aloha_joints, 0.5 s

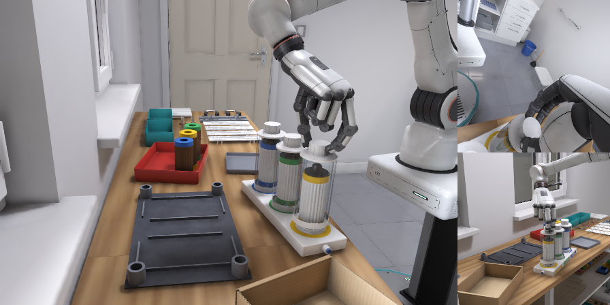R joints -2 21 87 -7 114 -163, 533 117 242, 0 0 -100, -55 83 0, 33, tips 21 38 176, 34 92 178, 8 93 178, -15 61 79, -31 59 72. Torso joints 468. Base. Camera 1004 760 484, -35 -87 -33, -93 37 3
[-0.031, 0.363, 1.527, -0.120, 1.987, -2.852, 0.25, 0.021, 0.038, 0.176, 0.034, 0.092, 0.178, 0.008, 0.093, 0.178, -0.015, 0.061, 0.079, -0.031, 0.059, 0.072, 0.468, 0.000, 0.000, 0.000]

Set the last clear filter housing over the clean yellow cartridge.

[-0.030, 0.360, 1.549, -0.109, 1.964, -2.851, 0.14, 0.028, 0.086, 0.157, 0.030, 0.065, 0.169, 0.008, 0.071, 0.168, -0.015, 0.061, 0.079, -0.030, 0.059, 0.072, 0.468, 0.000, 0.000, 0.000]
